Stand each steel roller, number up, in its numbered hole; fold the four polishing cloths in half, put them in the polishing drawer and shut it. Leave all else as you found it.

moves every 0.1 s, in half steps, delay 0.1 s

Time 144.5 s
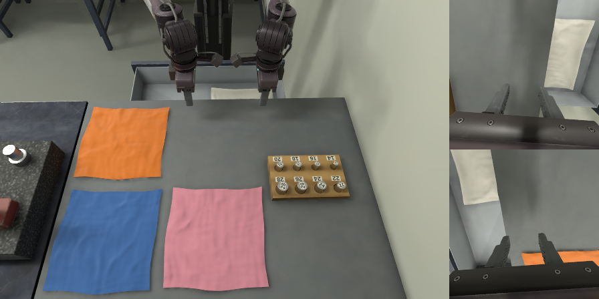C561 R475663387500600500500500400049e439617469 L531663387500600500499500600049e541619476

R466498415 L465496413
R465498416500502500500 L463498414
R465496416 L465498416
R465496416 L466498415497502500500
R468498421 L468496421
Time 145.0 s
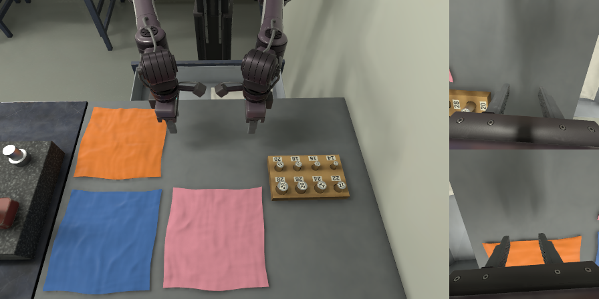C561 R465663362500600501499501400049e442611450 L521663362500600500499500600049e539614450

R470498427 L470496427
R473496440 L475496439
R477496452 L479496450
R483498465 L484498464
R489496476 L490498477500502500500
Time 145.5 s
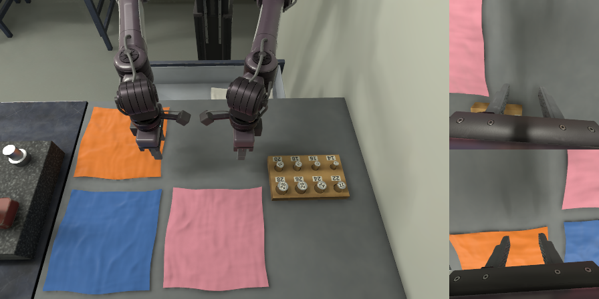C561 R458663344500600501499501400049e441599432 L513663343500600500500500600049e536603430

R495496491 L495496491
hold
R499498506
hold
hold
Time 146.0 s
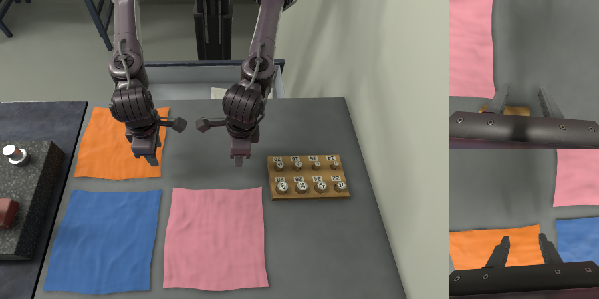C561 R456663339500600500499500400049e441595428 L512662338500600500501500600049e535599426

hold
hold
L501498504
hold
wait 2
B502501500
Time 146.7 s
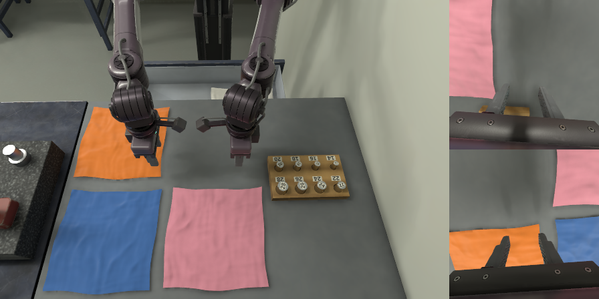C561 R456663339500600500499500400049e441595428 L512663338500600500501500600049e535599426

B508504500
B517508500
B526511500
B532514500
L505502496 B536516500
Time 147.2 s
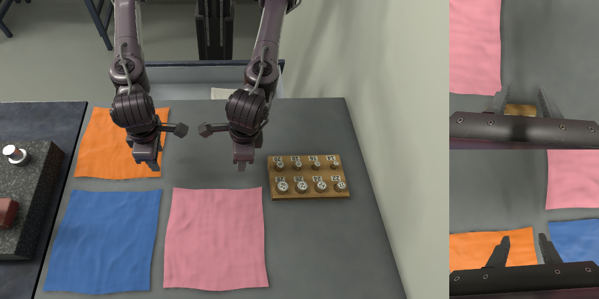C561 R458662333500600500499500400049e444595421 L514662332500600499501500600049e538599419

B539518500
B539518501
B536516501
B531514500
B525511500
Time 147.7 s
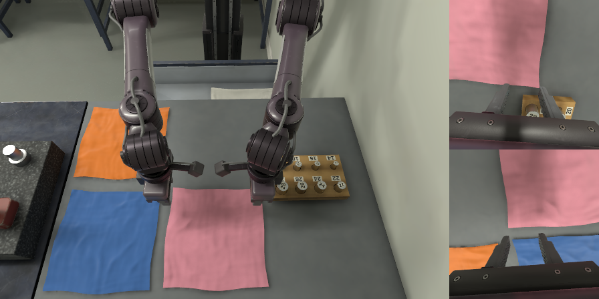C561 R467663310500600500500500400049e452595400 L523663310500600500501500600049e546599398

B518508500
B510504500
hold
hold
hold
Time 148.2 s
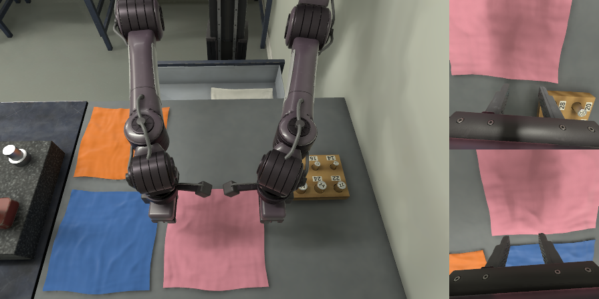C561 R471663301500600500499500400049e455596392 L526663301500600500501500600049e549600390

hold
hold
hold
hold
hold
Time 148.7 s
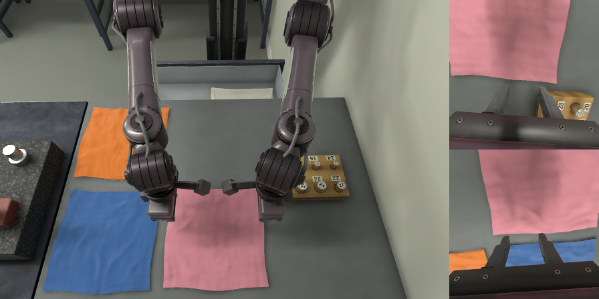C561 R470663302500600500499500400049e455595391 L526663301500600500501500600049e549599389

hold
hold
L500496503
R500496503
Re501502492 Le498502491
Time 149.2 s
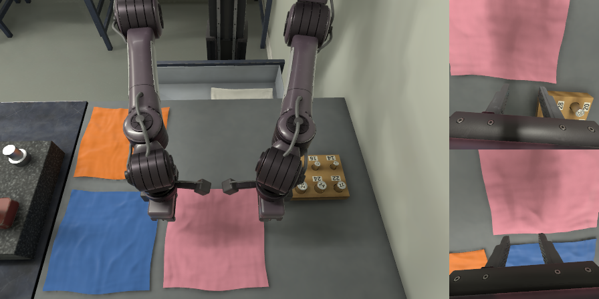C561 R470663302500600500499500400049e455595391 L526662302500600500501500600049e549599389

Re501510494 Le498510494
Re501514494 Le498514494
Re501516494 Le497516492
Re501520494 Le497520492
Re501522492 Le497522492
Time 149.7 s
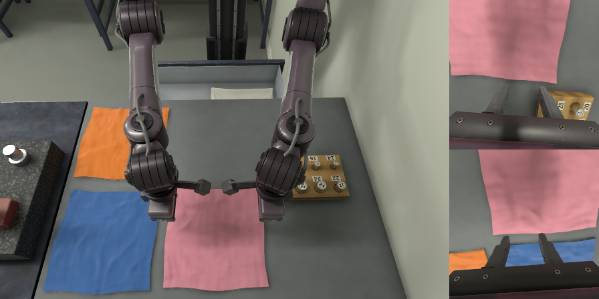C561 R470662302500600500500500400049e455600392 L526662301500600500501500600049e549604390

Re501526492 Le497526492
R500496503e502528493 Le495528491
Re501530492 Le495530491
Re503530490 Le495530491
Re503530490 Le496528488
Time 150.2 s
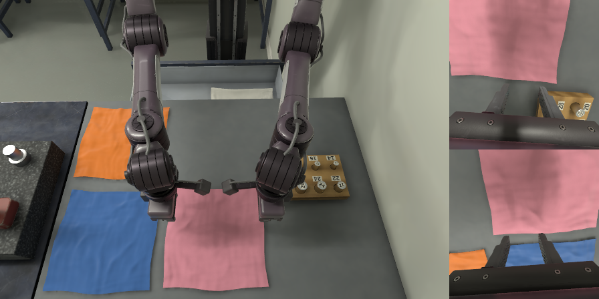C561 R470662302500600500499500400049e455610392 L526662301500600500501500600049e548613390

Re501528489 L500496503e496528488
Re501528489 Le494528489
Re501528489 Le496528488
Re503528488 Le496528488
Re503526488 Le495526487
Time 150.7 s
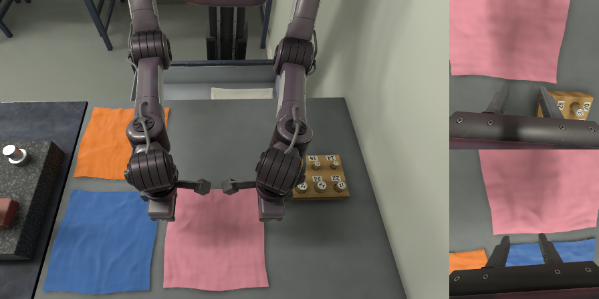C561 R470662302500600500500500400049e456620391 L526662301500600500501500600049e547623389

Re503526488 Le495524487
Re503524488 Le495526487
Re503526488 Le495526487
R500500503e502524486 Le496524485
Re500520487 L500500503e497520487
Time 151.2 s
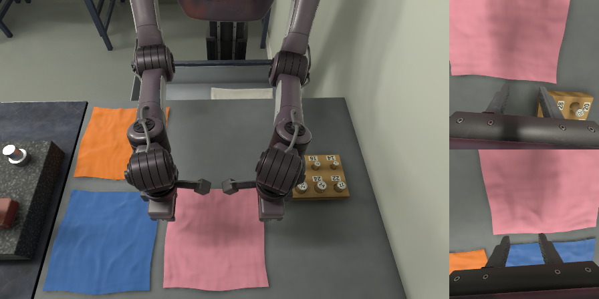C561 R470662302500600500499500400049e457630389 L526662302500600500501500600049e545632387

Re501514489 Le497514490
Re503510490 Le497510490
hold
R500500503e499502493 Le501504492
Re499502493
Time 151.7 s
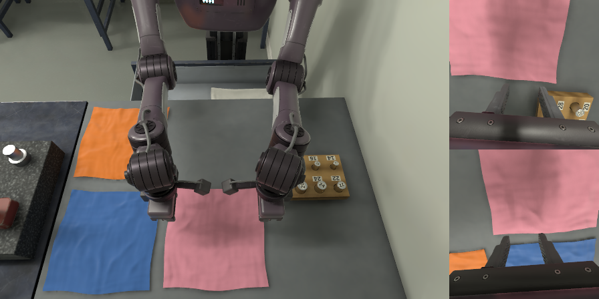C561 R470662302500600500499500400049e457635388 L526662302500600500501500600049e544638385

hold
hold
hold
R498500481 L498502481
R497500457 L495502455
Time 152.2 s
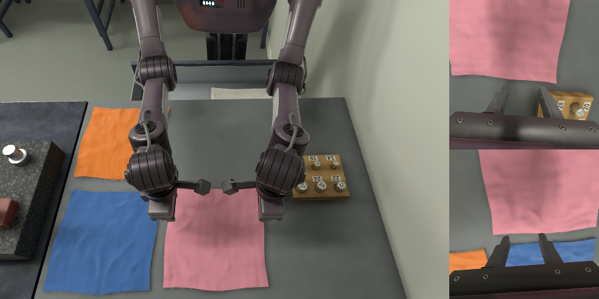C561 R470662302500600500499500400049e457636388 L526662302500600500501500600049e544639385

R496500447 L494500444
R496502452 L493500449
R496498475 L497498474
L500496497498500501500
R501496507
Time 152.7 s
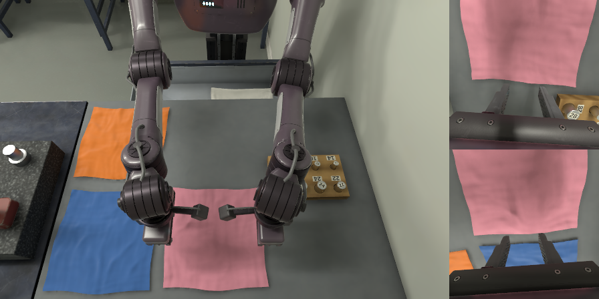C561 R469663290500600501499501400049e456623379 L525663289500600501501499600049e545627376

L499498506
hold
hold
hold
hold
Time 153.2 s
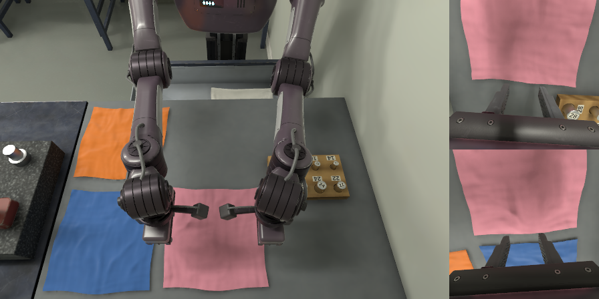C561 R469663290500600500499500400049e457623379 L525663289500600500501500600049e545627376

hold
R501498504
hold
hold
R500510503 L500510503
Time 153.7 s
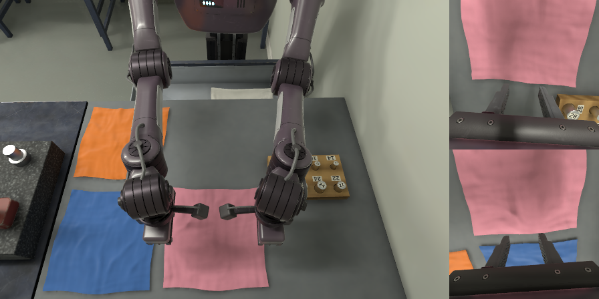C561 R469663290500600500499500400049e457623379 L525663289500600500501500600049e545627376

R497522502 L498522504
R497532502 L498532504
R498538501 L500536503500498500500
R498540501 L500540503
R498538504 L498538504
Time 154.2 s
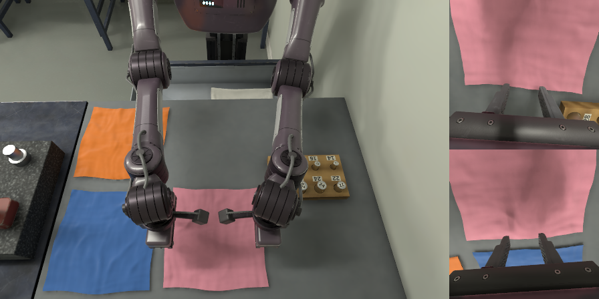C561 R469671289500600500499500400049e456624379 L524671289500600500500500600049e545629377

R498532504 L498532504
R498526504 L500524503
R500512503 L501514504
hold
hold
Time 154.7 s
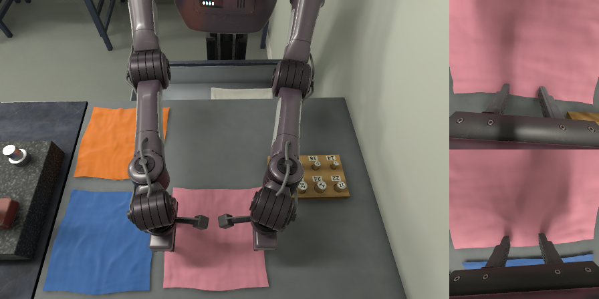C561 R469678289500600500499500400049e456624379 L524678289500600500500500600049e546630378

hold
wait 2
L500496503
R501496507
hold
hold
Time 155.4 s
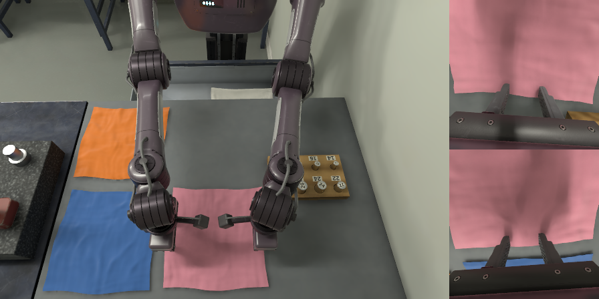C561 R469678289500600500499500400049e456624380 L524678289500600500500500600049e546630377

hold
R499500506
R499502506 L499500506
R499504506 L499502506
R498506504 L501504504
R498506504
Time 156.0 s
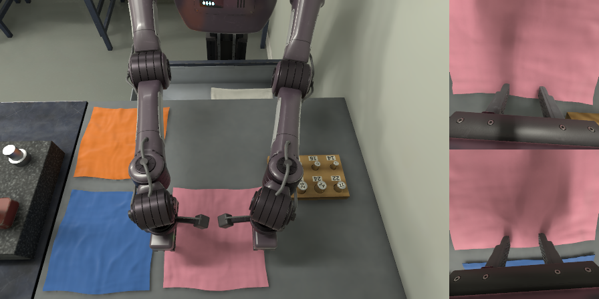C561 R469679289500600500499500400049e456625380 L524678289500600500500500600049e546630378

R499504506 L500502503
R499504506
L500500503
R499506506 L500502503
hold
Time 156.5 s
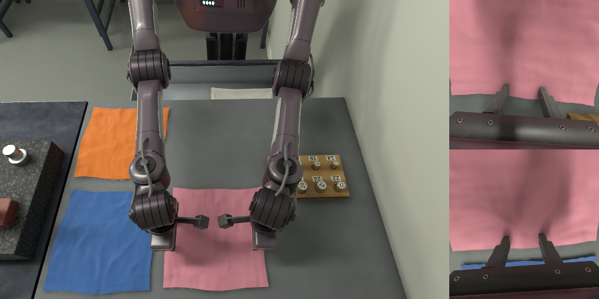C561 R469680289500600500499500400049e456624380 L524679289500600500500500600049e546630378

R499506506500500500497 L501502502500500500496
hold
L502502503
L502504503
hold
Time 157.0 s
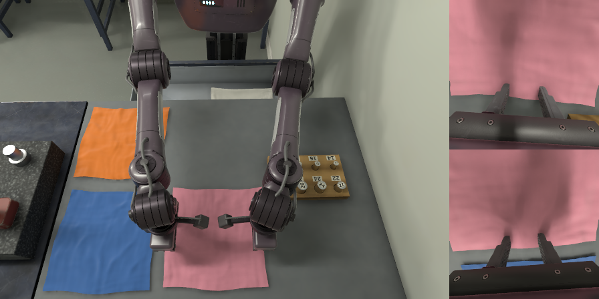C561 R469680289500600500499500400046e456624380 L524680289500600500500500600048e546630377

hold
R501506504500500500496 L500504503500498500496
hold
L501506504
hold
R501506504500500500495 L501506504500500500496
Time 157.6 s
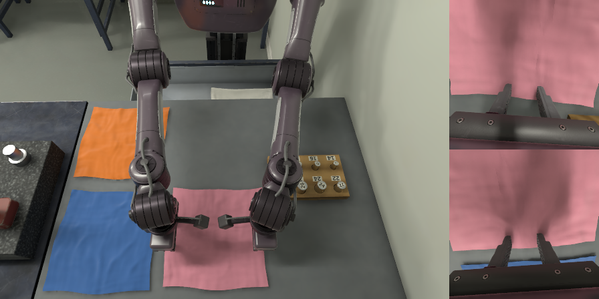C561 R469680289500600500499500400043e456624380 L524680289500600500499500600042e546630377

hold
L500506503502500499497
hold
R499504506500500500495 L501506504500500500497
hold
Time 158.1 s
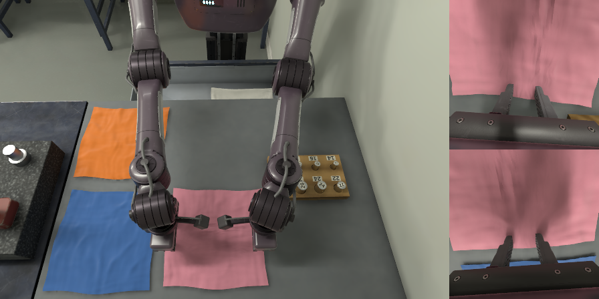C561 R469680289500600500499500400039e456624379 L524680289500600500499500600036e546629377

R501506504 L501506504
hold
R501506504500500500496 L501506504500502500496
hold
L501504504
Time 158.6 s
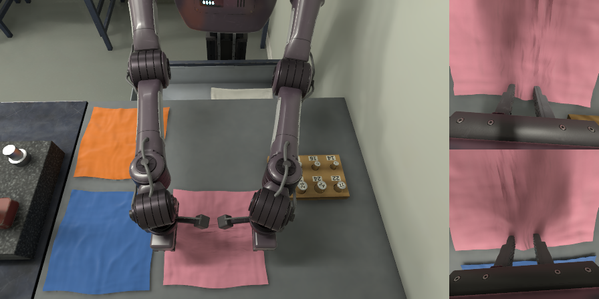C561 R469680289500600500499500400031e456624380 L524680289500600500500500600031e546630377

hold
R498506504502500499495 L501506504500500500495
hold
R499504506
hold
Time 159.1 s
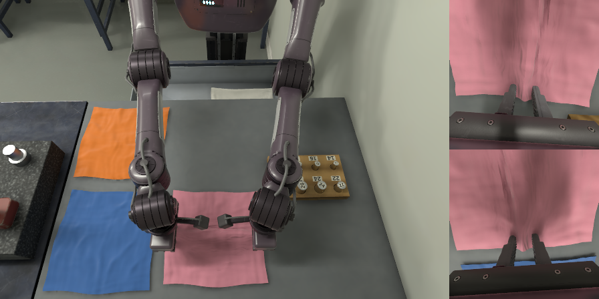C561 R469680289500600500500500400026e456623379 L524680289500600500500500600026e546630377

R499506506500500500496 L502504503501500502496
hold
R499506506
hold
R499506506500500500495 L501506504499500498496
hold
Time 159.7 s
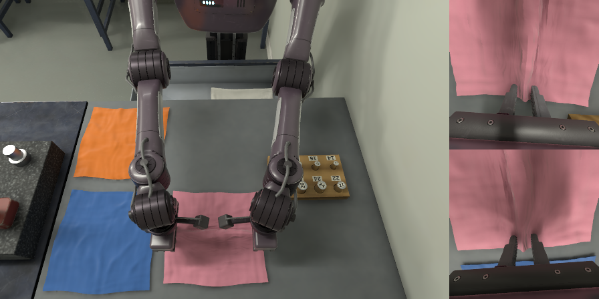C561 R469680289500600500500500400023e456624379 L524680289499600500500500600022e546630377

L501504504502500499497
hold
R499508506500500500496 L500506503500500500497
hold
R499506506 L501506504
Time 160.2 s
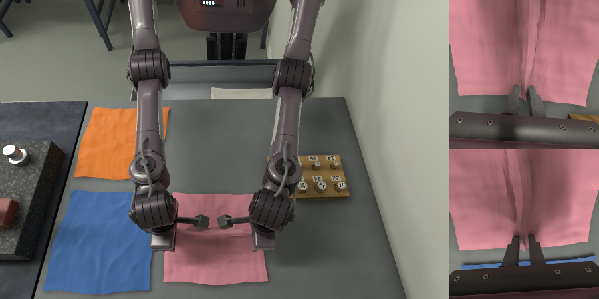C561 R469680289500600499500499400015e456624380 L524680289500600500500500600014e546629377

hold
R499506506502500499493 L501506504501500502493
R499506506502500499493 L501504504501500502493
R500506503500500500495 L501506504500500500495
hold
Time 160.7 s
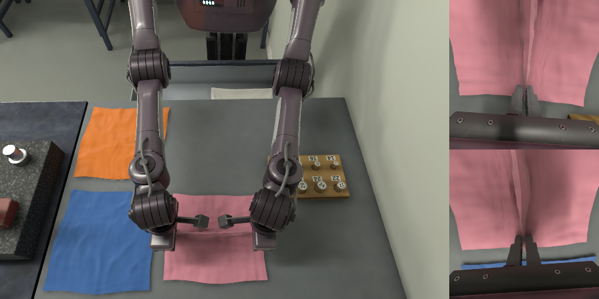C561 R469680289501600500500500400006e456624380 L524680289500600500500500600005e546629377

hold
hold
R499504506
hold
hold
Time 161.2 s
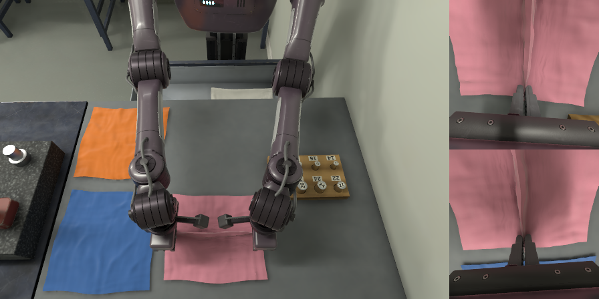C561 R469680289500600499500499400002e456624380 L524680289500600500500500600002e546630377

R500506503 L501504504
hold
hold
hold
R498500504 L501498504
R498488504e499476496 L501488504e501476494
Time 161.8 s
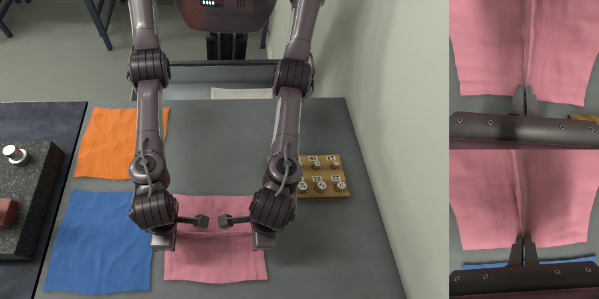C561 R469680289500600500500500400002e456624380 L524680289500600500500500600002e546630377

R500474503e501458494 L500472503e501460494
R499458506e501450494 L501458504e499452493
R500448510e501448494 L501450507e499450493
R499444508e499444493 L501444507e499446493
R499450506e501442492 L501448504e498444491
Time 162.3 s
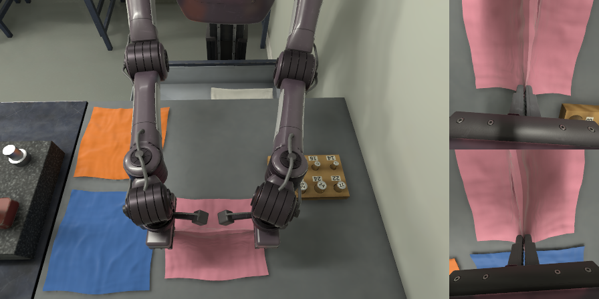C561 R469670289500600499500499400002e456617380 L524670289500600500500500600002e546622378

R498456504e501442492 L500456503e498446491
R500458503e500442490 L500460503e501446492
R499458506e498444491 L501458504e501448492
R499456506e499444493 L501456504e499448493
R499456506e501444492 L501456504e499446493
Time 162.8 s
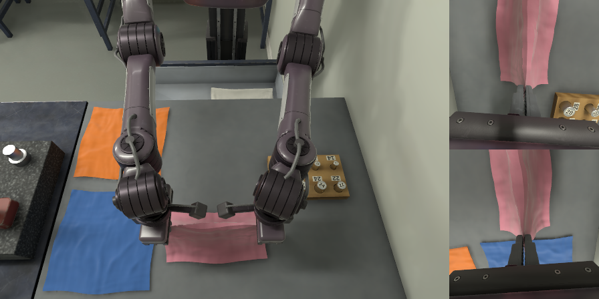C561 R469658289500600500500500400002e455605380 L524657289500600500500500600002e546610378

R501454507e501444492 L501454504e499446493
R499456506e501444492 L501456504e501446492
R499458506e501444492 L501458504e501446492
R499456506e501442492 L501456504e499446493
R499454506e498442491 L501456504e499446493
